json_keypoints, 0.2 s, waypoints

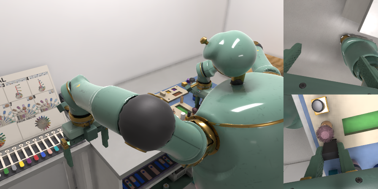R 379 -203 65, 0 0 -100, 100 -5 0, 27. L 328 437 217, 0 0 -100, 0 -100 0, 110. Base. Camera -184 672 745, 64 -56 -52, -66 -75 0
{"right": {"points": [378.5, -203.3, 185.0, 355.3, -202.0, 64.9, 402.1, -204.4, 65.0]}, "left": {"points": [328.7, 437.3, 337.2, 328.4, 372.3, 217.2, 328.3, 502.3, 217.2]}, "base": [0.0, 0.0, 0.000]}

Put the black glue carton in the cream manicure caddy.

{"right": {"points": [378.6, -203.4, 172.4, 369.0, -202.7, 52.4, 389.0, -203.6, 52.5]}, "left": {"points": [328.2, 437.5, 336.7, 328.2, 372.5, 216.7, 328.1, 502.5, 216.7]}, "base": [-0.1, 0.4, 0.000]}
